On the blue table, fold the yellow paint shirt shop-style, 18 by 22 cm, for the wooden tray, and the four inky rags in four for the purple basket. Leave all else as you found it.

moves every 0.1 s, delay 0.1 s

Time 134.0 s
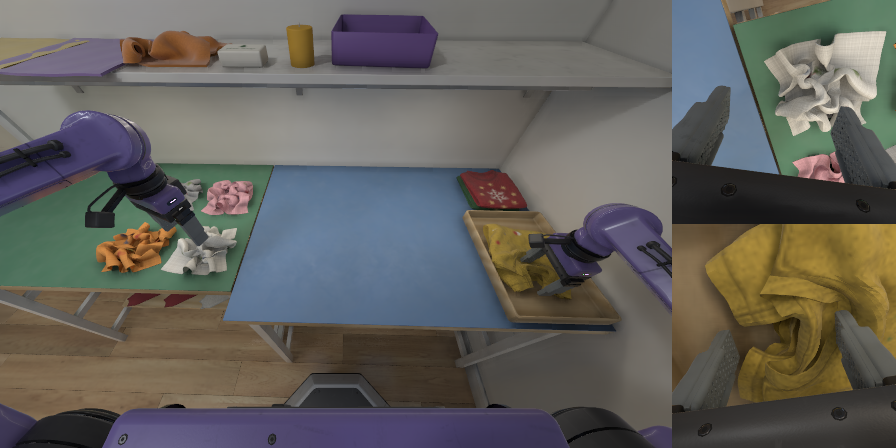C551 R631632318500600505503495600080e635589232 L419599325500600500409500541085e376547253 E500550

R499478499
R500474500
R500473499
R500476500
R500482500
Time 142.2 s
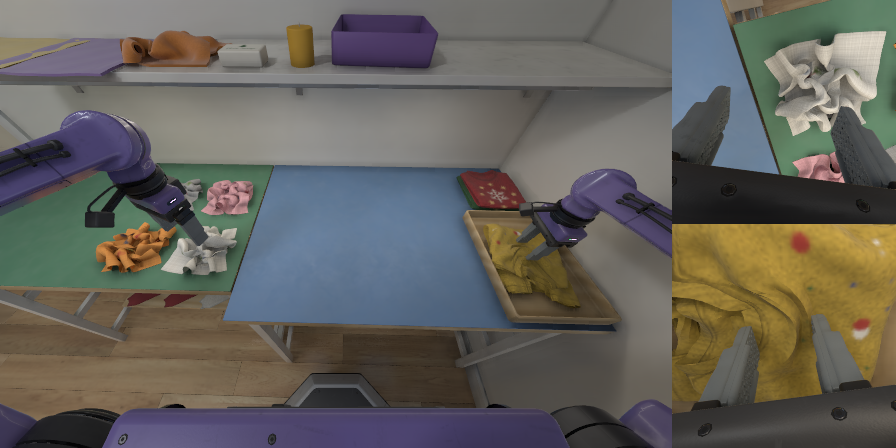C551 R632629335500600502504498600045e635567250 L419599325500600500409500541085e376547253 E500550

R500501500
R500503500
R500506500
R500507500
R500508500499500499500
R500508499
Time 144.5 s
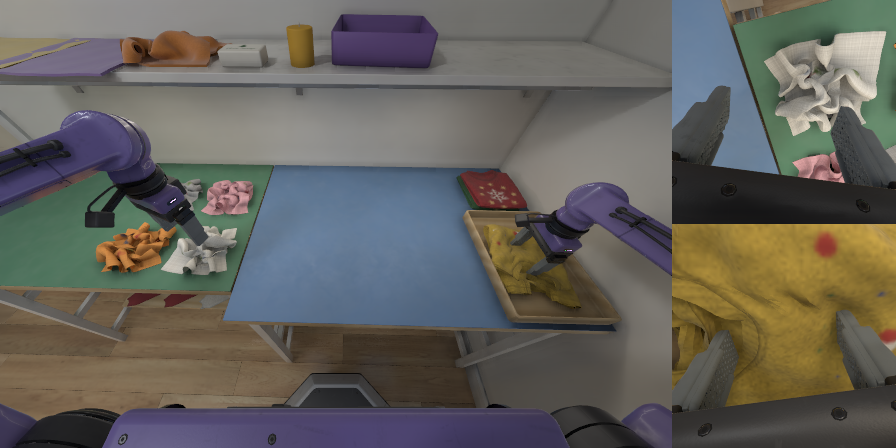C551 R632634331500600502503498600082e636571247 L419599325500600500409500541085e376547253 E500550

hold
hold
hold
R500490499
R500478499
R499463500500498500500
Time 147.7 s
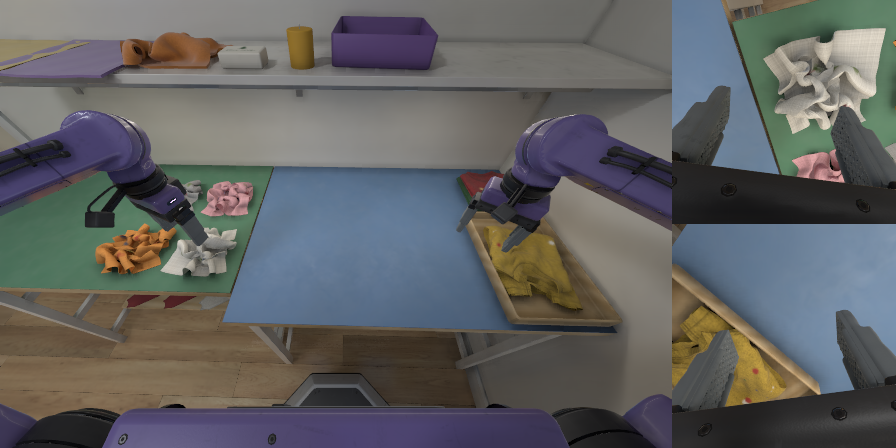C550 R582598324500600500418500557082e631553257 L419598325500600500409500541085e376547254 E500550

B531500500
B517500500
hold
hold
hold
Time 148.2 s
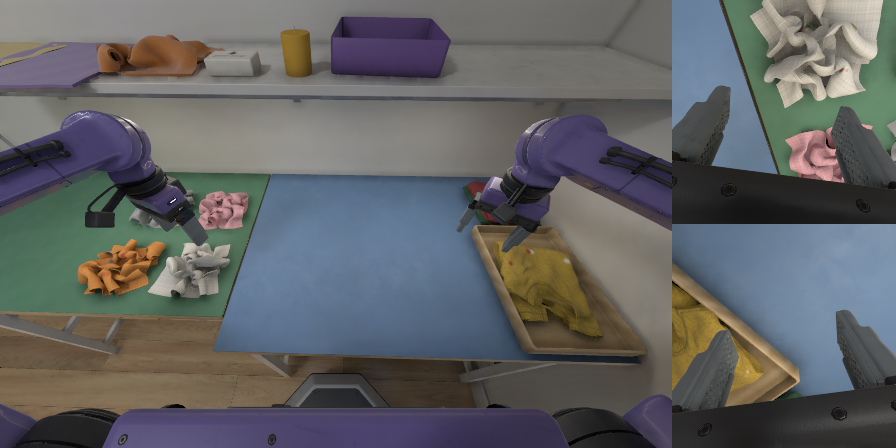C550 R582599323500600500418500557082e631553256 L419599325500600499409500541085e376547253 E500550

hold
hold
hold
hold
R499500499500497500460 L498503500500504500470
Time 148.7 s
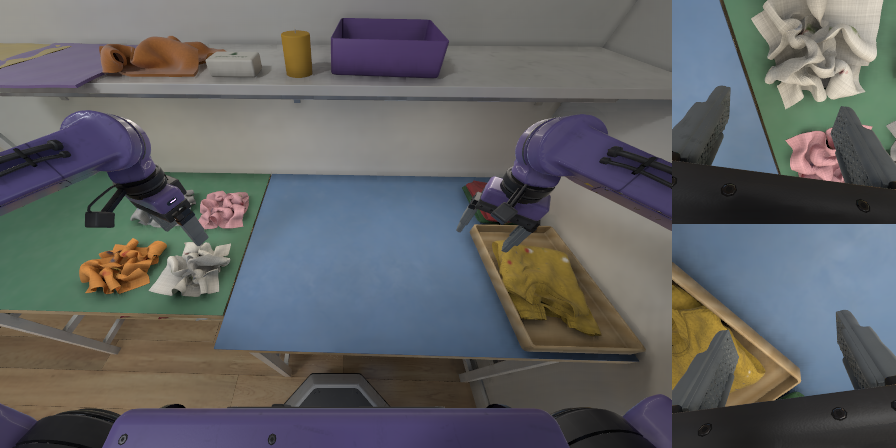C551 R582599323500600500418500557082e631553256 L419599325500600500409500541085e376547253 E500550

R497501499500493500460 L496507502500508500500
R495502498500488500467 L493512503500513500500
R493501497500484500500 L491515503500517500500
R492502497500482500500 L489516503500520500500
R491502497500481500500 L489517503500521500500
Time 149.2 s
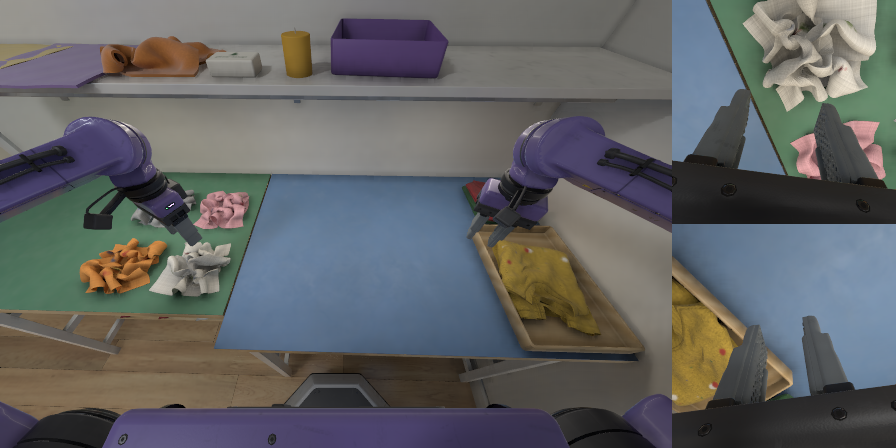C551 R581599323500600500411500546032e631553256 L417602326500600499416500554055e375550253 E500550

R491503497500481500500 L490517503500522500500
R491503496500481500500 L491517503501522500500
R491503495500481500500 L491516503501522500500
R491503495500481500500 L492516503501521500500
R491504496500481501500 L493515502500521500500
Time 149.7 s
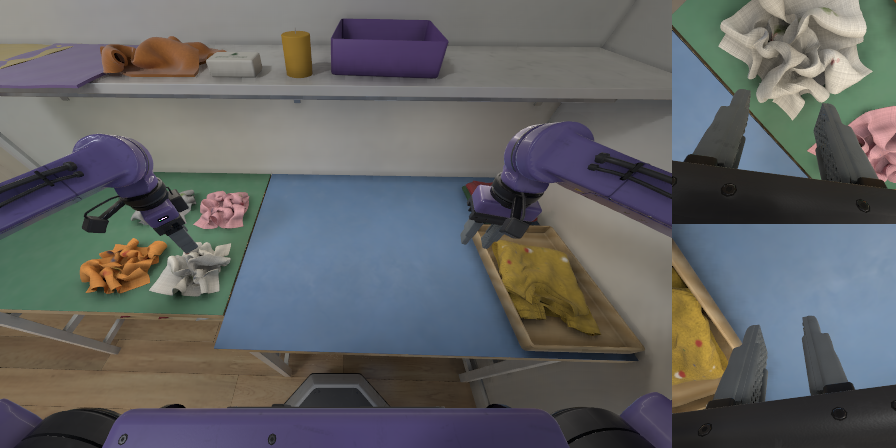C551 R577600321500600500402500518032e631553257 L413610327500600500439500579055e373555253 E500550

R491504496500481501500 L494515502500521500500
R491504496500481500500 L495515501500522500500
R491504495500481500500 L496514501501521500500
R491504495500481500500 L496513501501519500500
R491504495500480500500e500505504 L497512500500517500500
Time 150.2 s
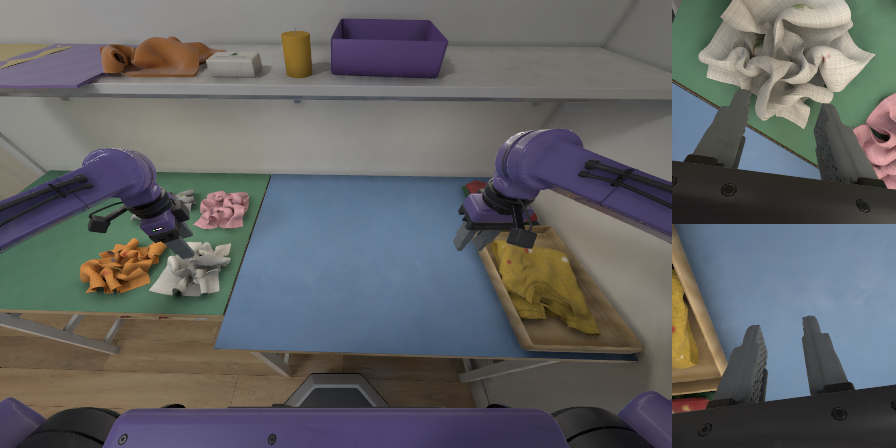C551 R573602319500600500400500494032e630553258 L411615327500600500462500592055e372558253 E500550

R491505495500479500500 L497512500500515500500
R491505496500478500500 L498511500500514500500
R491506496500478500500 L498510500500514500500
R490506495500478500500 L499510500500514500500
R490506494500479500500 L499510500500514500500
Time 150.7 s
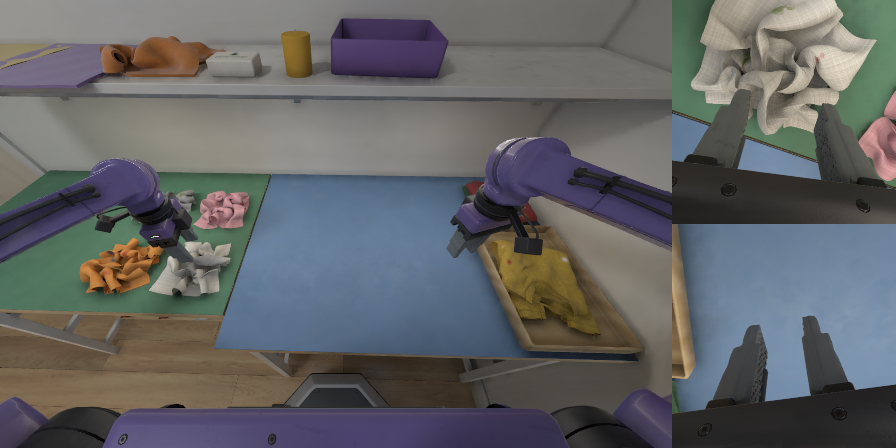C551 R570604318500600500406500465032e630555260 L410620328500600500482500598055e372560253 E500550

R490506494500479500500 L499511500500514500500
R490507494500479500500 L499513500500514500500
R490508494500478500500 L499516500500514500500
R489508493500478500500 L499522500
R489509492500479501500 L500527500
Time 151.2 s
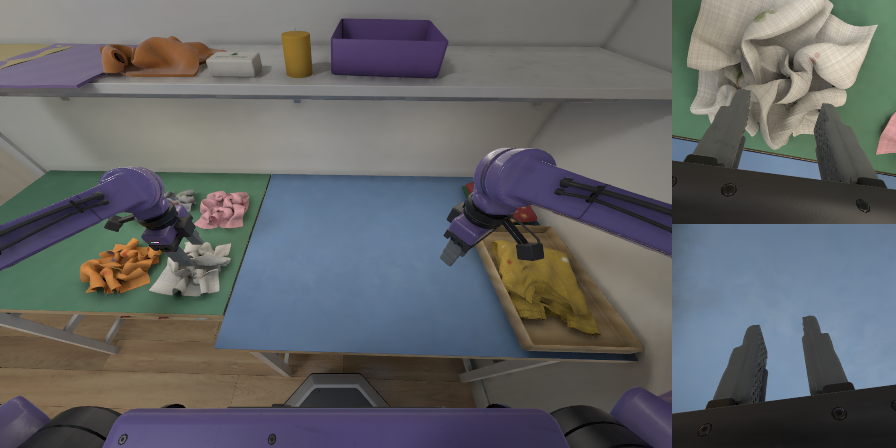C551 R566607315500600500421500439032e630555261 L409625328500600500502500600055e372562253 E500550

R490508492500482501500 L500527500501502500500
R493507493500486500500 L500524500
L500515500
L500508499
L500503500500500500500
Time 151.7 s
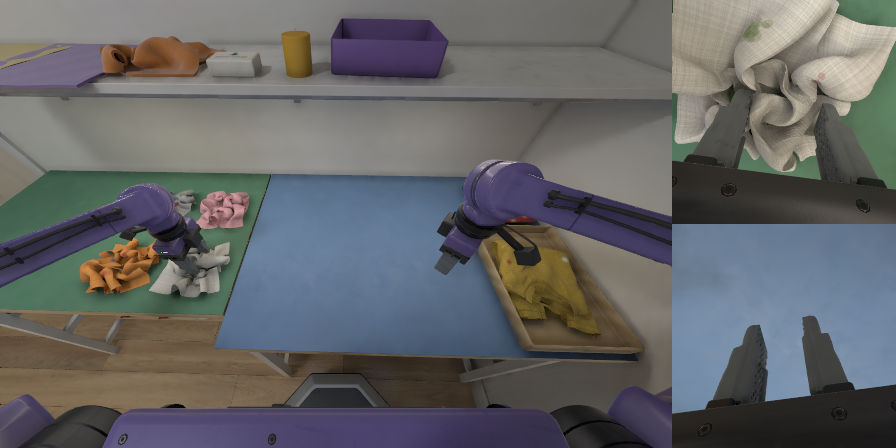C551 R563610313500600500436500423032e630555262 L409634328500600500505500600055e372563254 E500550

hold
hold
hold
L508500499e501502504
L517500499
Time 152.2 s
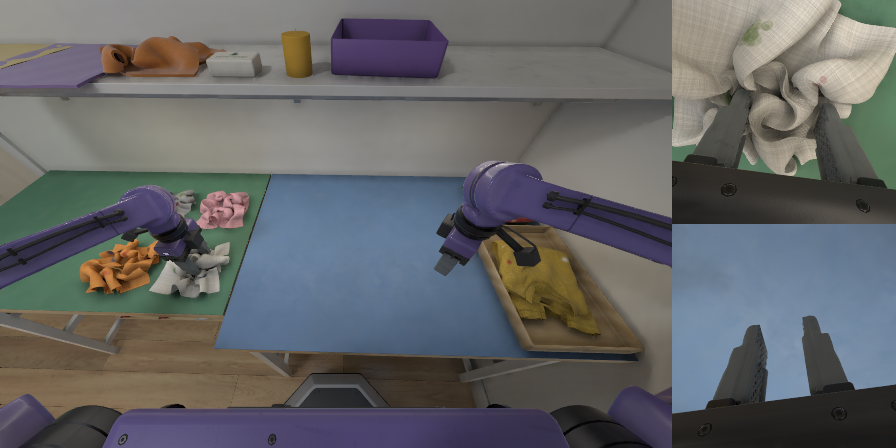C551 R562610312500600500436500423032e630555262 L410635328500600500505500600055e372563255 E500550

L529501499
L538501499
L543501499500499500500
L546501499
L546501499
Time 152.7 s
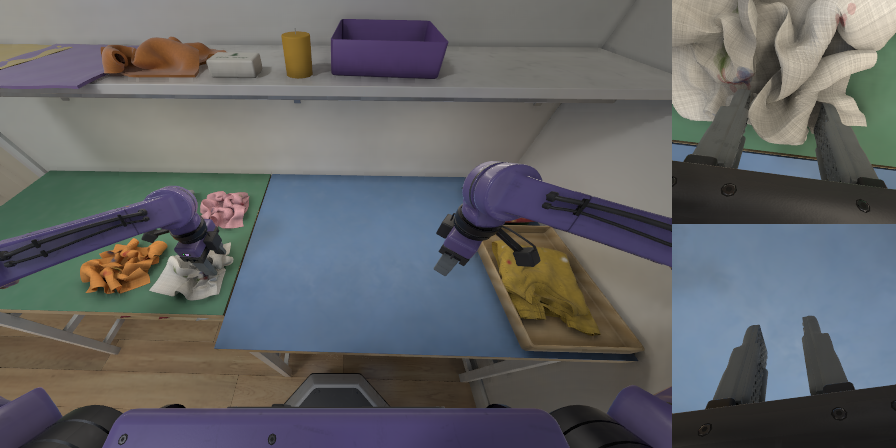C551 R562610312500600500436500423032e630556262 L424635327500600500504500600055e376558263 E500550

L546501499
L546501499
L546500499e522486528
L546500499500499500500e524488529
L546500499
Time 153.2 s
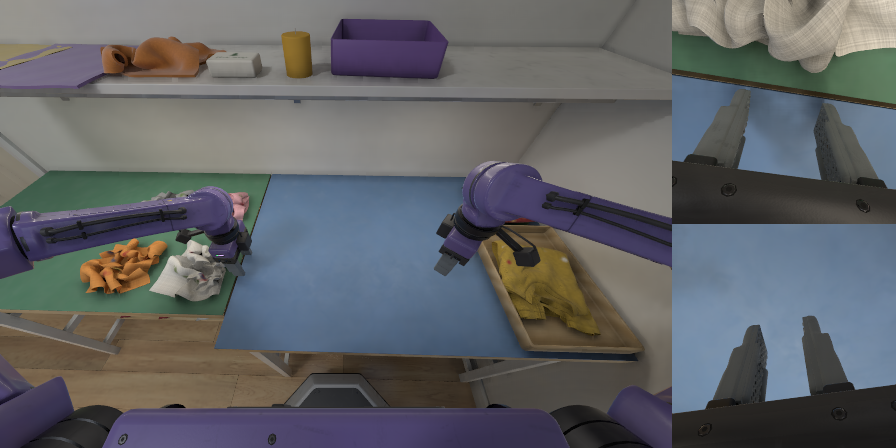C551 R562610312500600500436500423032e630555262 L442635327499600500504500600055e384551274 E500550

L546500499
L547500499
L546500499
L547500500500499499500e532493525
L546500500e533495524
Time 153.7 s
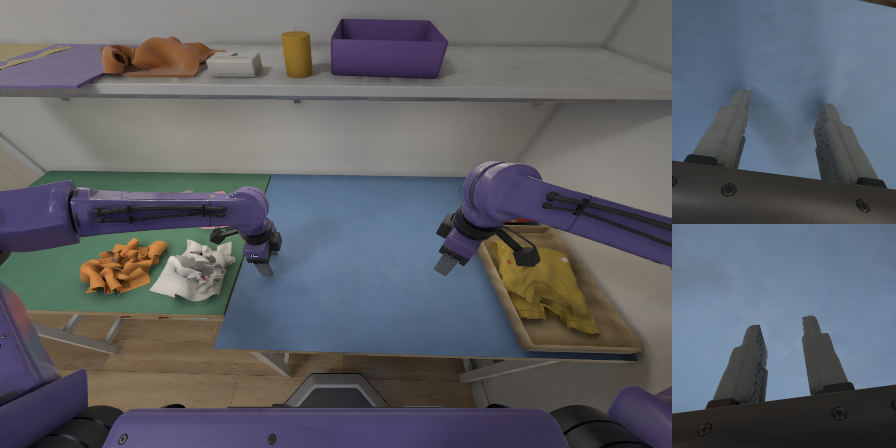C551 R562610312500600500436500423032e630555262 L461636327499600500503500600055e397547286 E500550

L546500500e534496523
L546500499e535496521
L547500499e536497520
L547500499500499500500e537497518
L546499500e538498517
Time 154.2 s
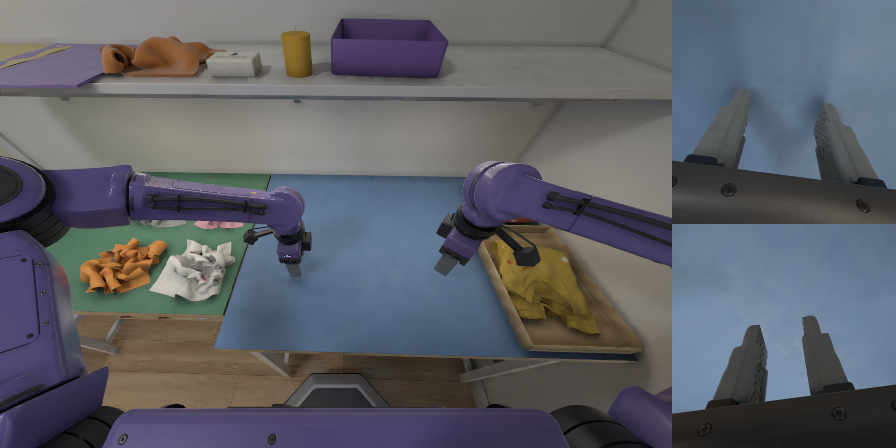C551 R562610312500600500436500423032e630555262 L481635327499600500501500600055e411545295 E500550

L546500500e539499515
L546500500501499499500e538501513
L546500500e539502512
L545499500e538503510
L538500500
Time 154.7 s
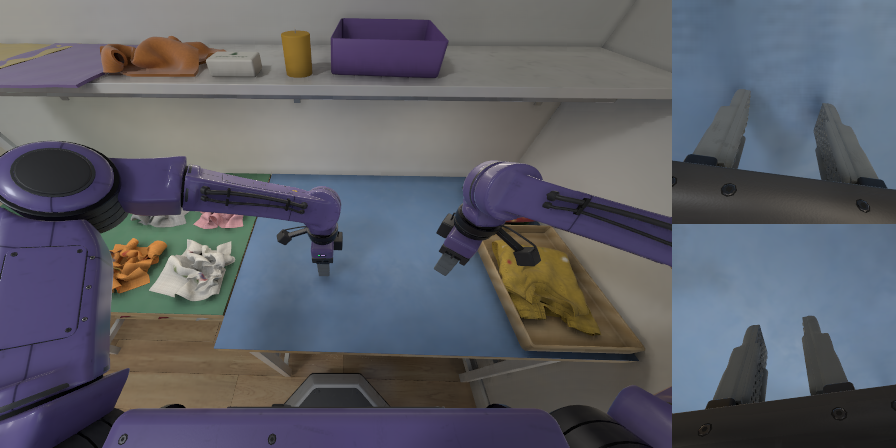C551 R562610312500600500436500423032e629555262 L498635327499600500500500600055e427545300 E500550

L530500500500499500500
L518500500
hold
R499500500 L503500500500500499500
hold
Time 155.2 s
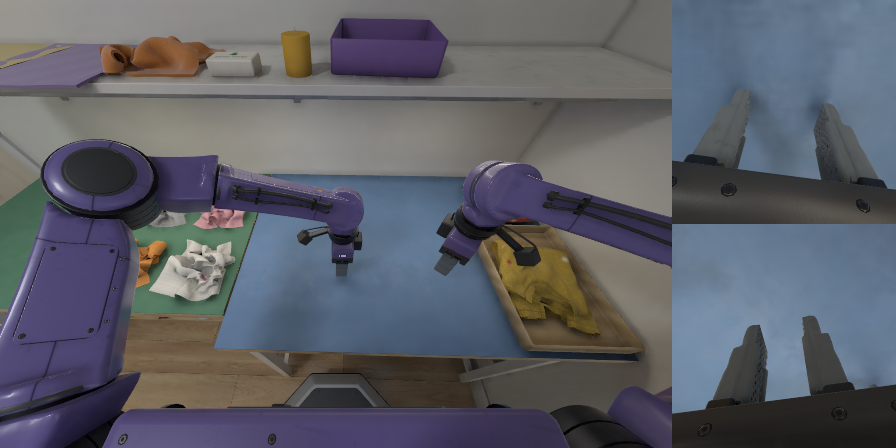C551 R562610312500600500436500423032e629555262 L506635327499600500499500600055e434545302 E500550

hold
hold
R496501501500496500500 L500493500
R491503501500492500500 L499485500
R485505502500487500500 L499476500
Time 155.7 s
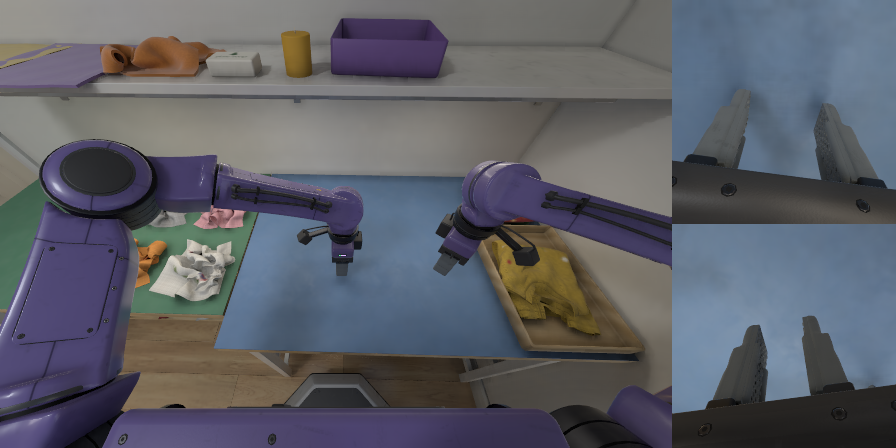C551 R561610313500600500440500420032e629555263 L506633328500600500499500600055e434545301 E500550

R480506503500483500500 L498470500
R477507503500481501500e489497520 L498470500e493488493
R475508502500480501500e487498522 L497472500
R473508502500480501500e486498523 L495479499
R471508502500479500500e484496525 L491483498
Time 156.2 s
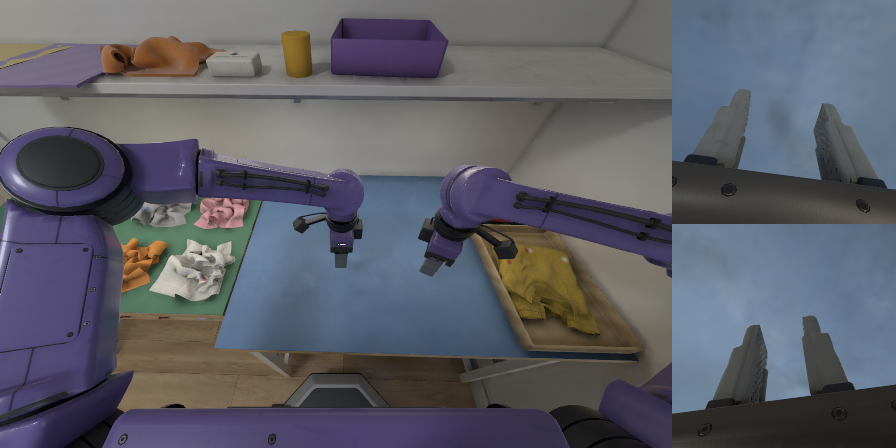C551 R551613314500600500463500407032e624553271 L505622328500600500500500600055e431540298 E500550

R469508501500480500500 L482488494
R468509500500480500500 L472491490
R469509499500482501500 L464494485
R471508498500483501500 L459496482e459496484
R473507497500485501500 L457497481
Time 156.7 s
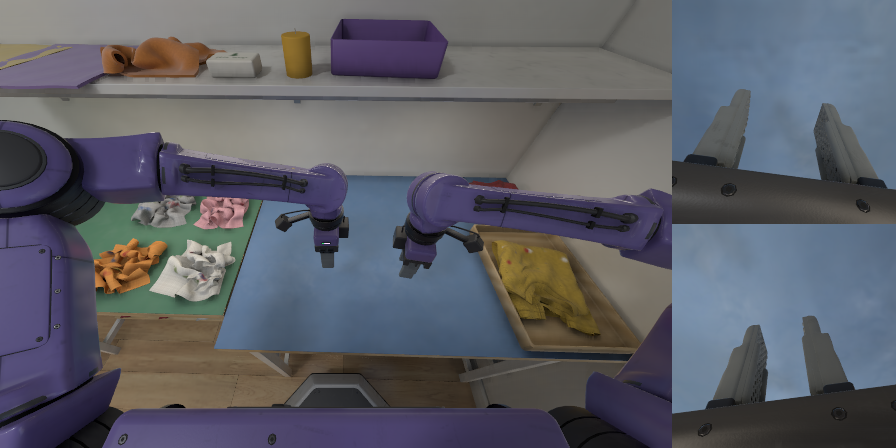C551 R540617314500600499486499401032e617552281 L494619323500600500500500600055e421537294 E500550

R476506497500487500500 L457498482
R480505498500490500500 L463499484
R485504498500492500500 L472499487
R491503499 L483500492
hold
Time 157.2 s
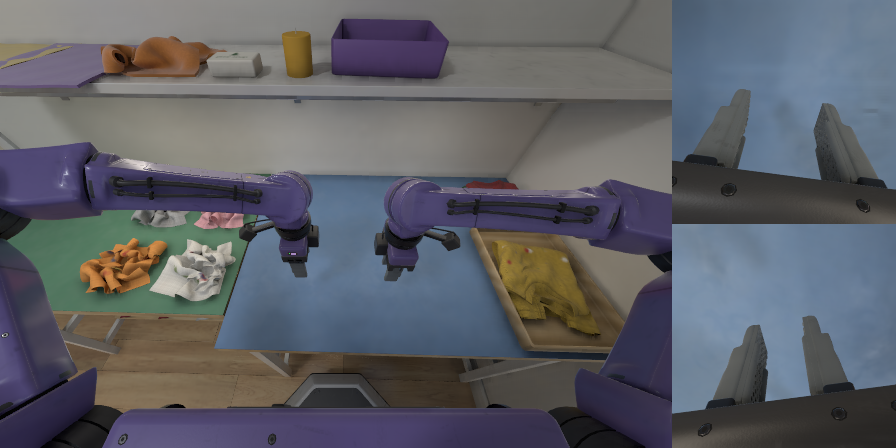C551 R533619313500600499500499400032e611551287 L481619318501600500499500600055e407536287 E500550

hold
hold
hold
L489499499500500500481
L477498498e479506489
L462497497500501500500e465509479
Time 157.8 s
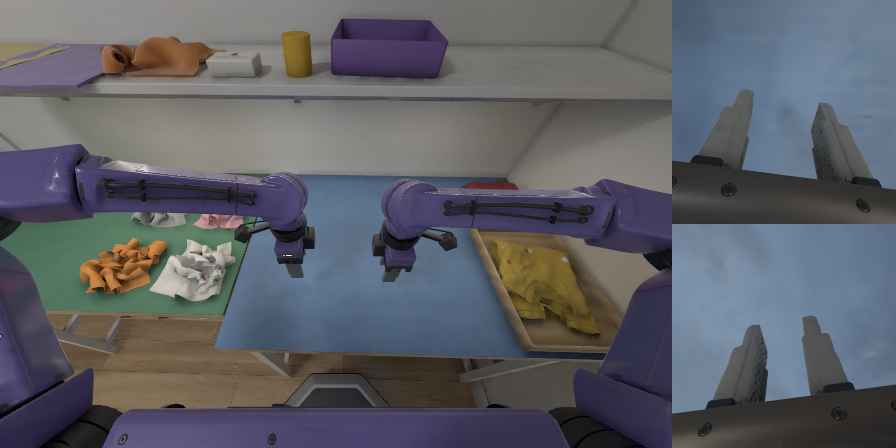C551 R532619313500600499501499400032e611551287 L477618317500600500500500600036e404536285 E500550

L450497495e457514472
L443497495500502500500
L441498494
L440499494499502501500
L440500494499502501500
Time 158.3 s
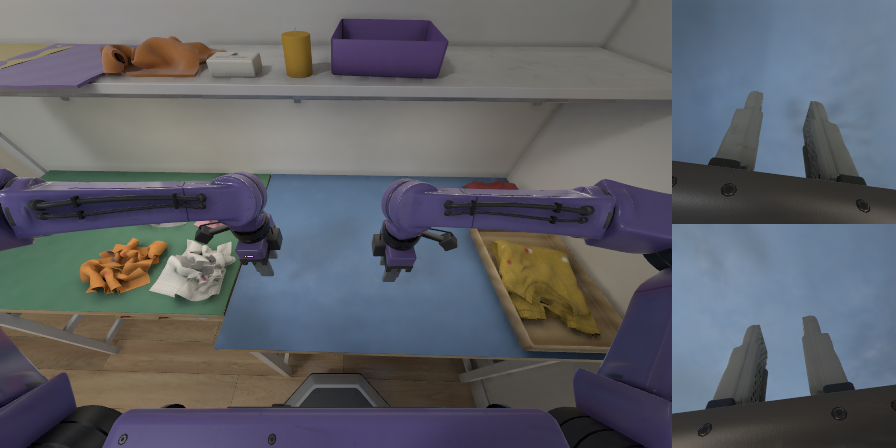C551 R532619313500600499501499400032e611551287 L458617315501600500501500600036e386543272 E500550

L440503494e462535457
L440507494500502501500
L441513494
L444518495
L453519496500501501500
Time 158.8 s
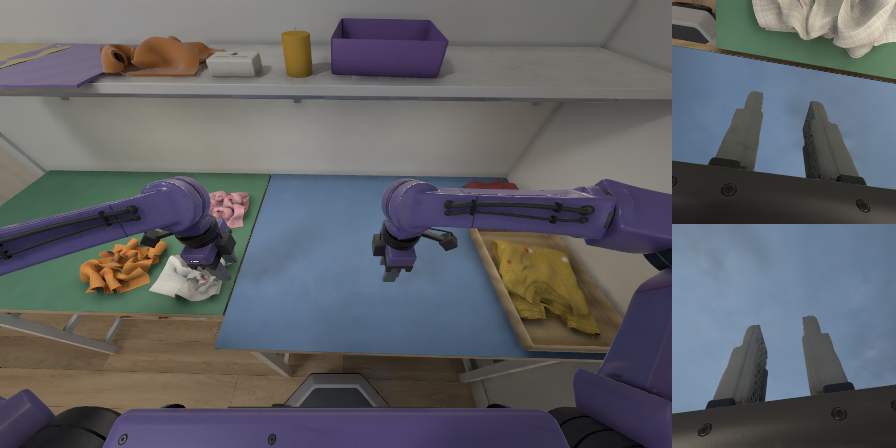C551 R532619313500600499501499400032e611551287 L435620313501600500504500600036e373559254 E500550

L464516497
L478511498
hold
hold
hold
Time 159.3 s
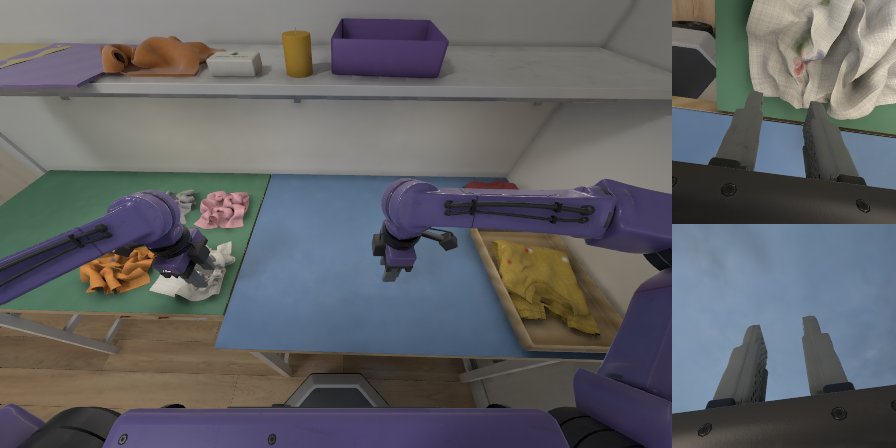C551 R532619313500600499501499400032e611551287 L423625312500600500504500600036e370567247 E500550

hold
L500499503500504500496
L500497506500509500500
L500496510500514500500
L501495513500518500500
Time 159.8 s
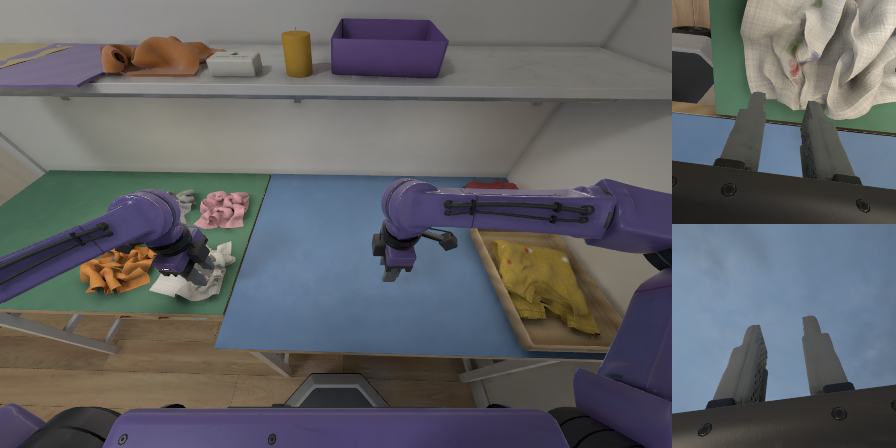C551 R532619313500600499501499400032e611551287 L423624313500600500512500599032e370566248 E500550

L500494515500521500500
L501494516500522500500
L500495516500523500500
L500495516500523500500
L500496516500523500500
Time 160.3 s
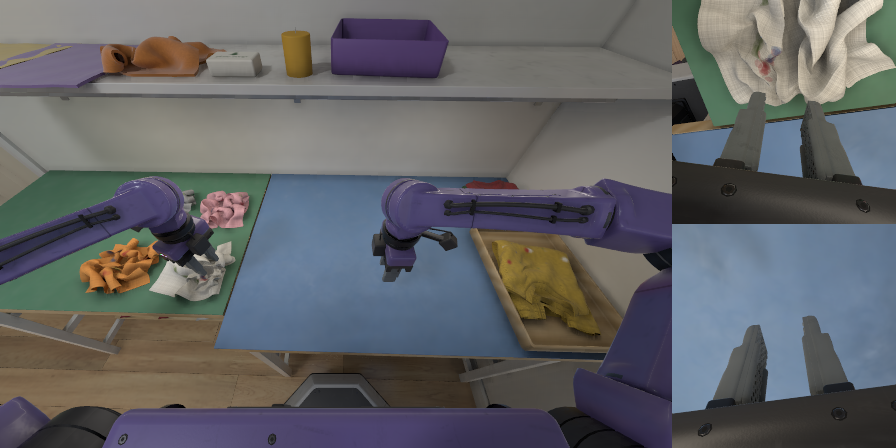C551 R532619313500600499501499400032e611551287 L423622320500600499541501591032e372561254 E500550

L500497516501522500500
L500497516501522500500
L500498516501522500500
L500499516500522500500
L500500516500523500500
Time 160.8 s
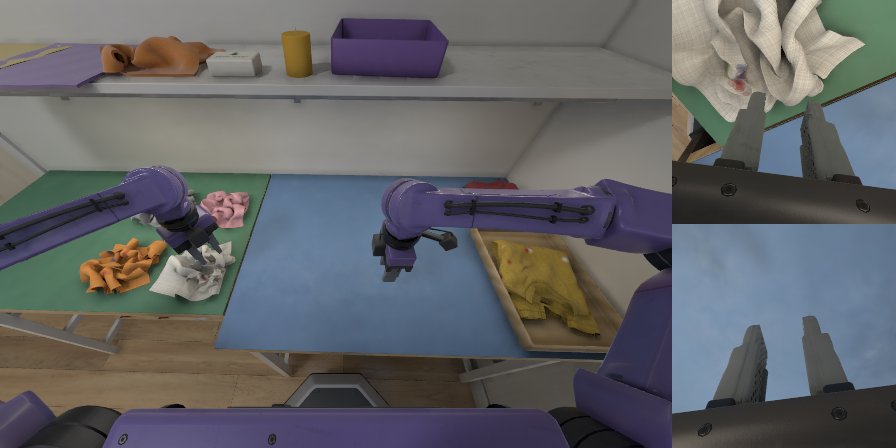C551 R532619313500600499501499400032e611551287 L423621326500600500567500574032e374557258 E500550

L499500516500523500500
L499500516500523500500e504501511
L499501515501522500500
L499501516501522500500
L499502516501522500500
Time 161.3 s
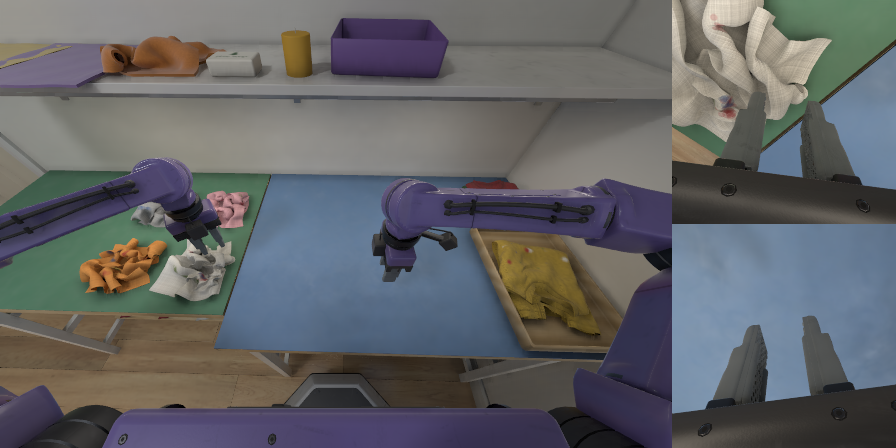C551 R532619313500600499501499400032e611551287 L423621332500600500587500549032e376557263 E500550

L498502516500522500500
L498502515500523500500
L498503515500523500500
L498503516500523500500
L498504515501522500500
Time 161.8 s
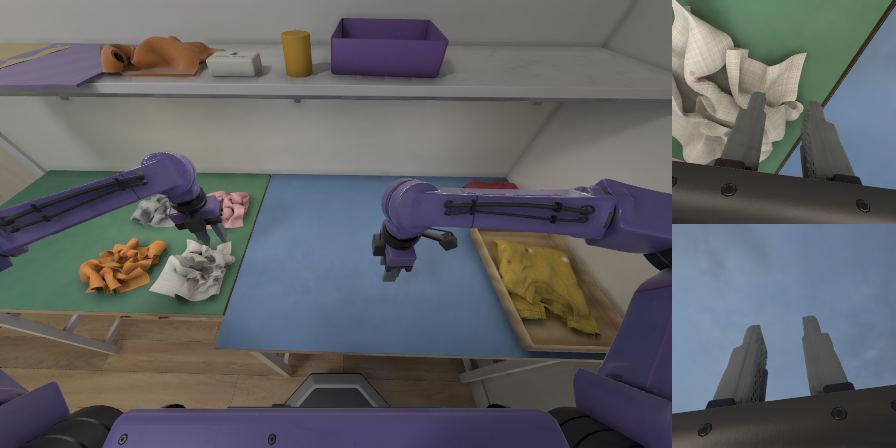C551 R532619313500600499501499400032e611551287 L422623339500600500599501516032e379557268 E500550

L498504513501518500500
L499503510501514500500
hold
L500500503500504500500
hold
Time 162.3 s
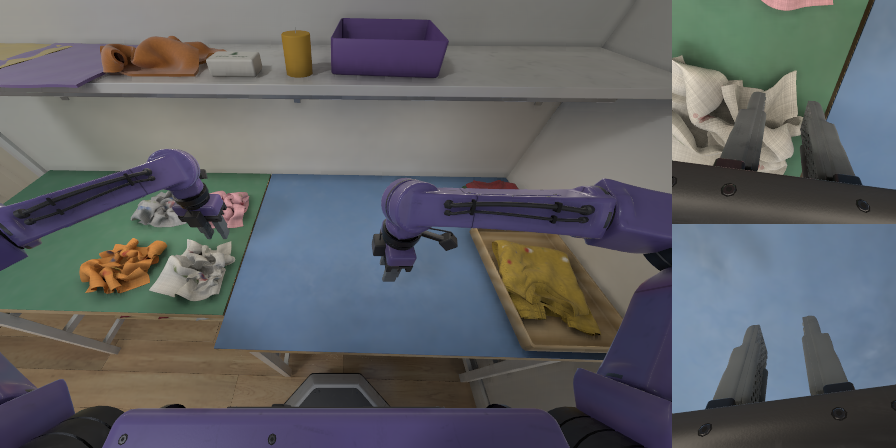C551 R532619313500600499501499400032e611551287 L421623343499600500600500501032e380557270 E500550

L500500500
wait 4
L500500499
hold
hold
hold
L500503500
L500508500500499500500
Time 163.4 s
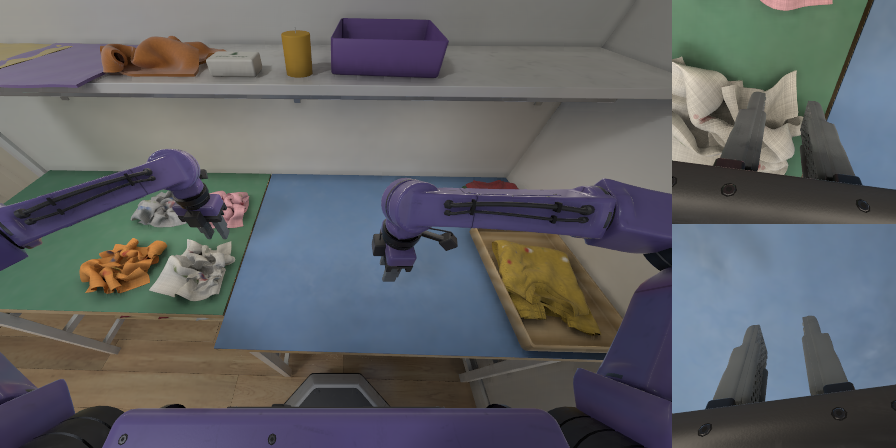C551 R532619313500600499501499400032e611551287 L421624342499600500600501501032e380557270 E500550

L499514500
L499519500500498499500
L499522500500497499500
L499522500
L499519500500497500500
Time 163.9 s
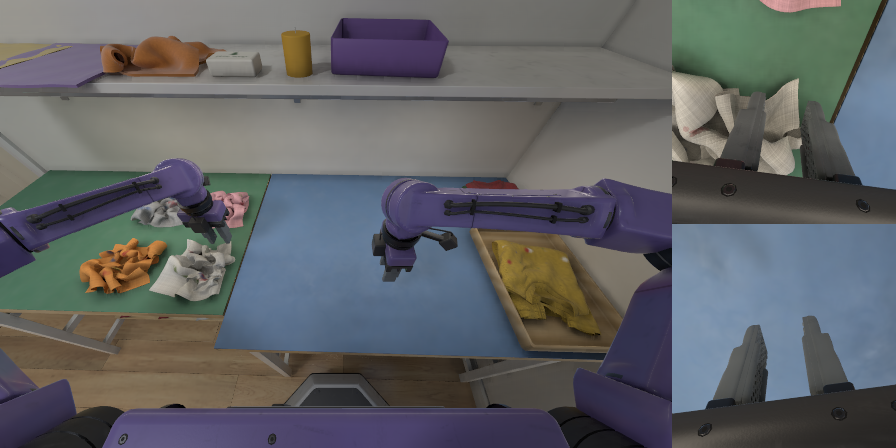C551 R532619313500600499501499400032e611551287 L421631342500600500600500504032e380559271 E500550

L499514500
L499509500
hold
hold
hold
